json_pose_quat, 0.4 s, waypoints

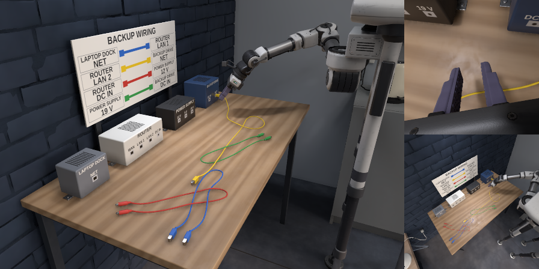R 762 -65 96, 54 22 -81, 37 -93 -1, 26. Base. Camera 158 1284 597, 42 -80 -43, -89 -46 -1
{"arm": {"position": [0.762, -0.065, 0.096], "rotation": [0.060, -0.935, -0.178, -0.300], "gripper": 0.026}, "base": [0.000, 0.000, 0.000]}

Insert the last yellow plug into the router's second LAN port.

{"arm": {"position": [0.710, 0.082, 0.097], "rotation": [0.110, -0.895, -0.325, -0.286]}}
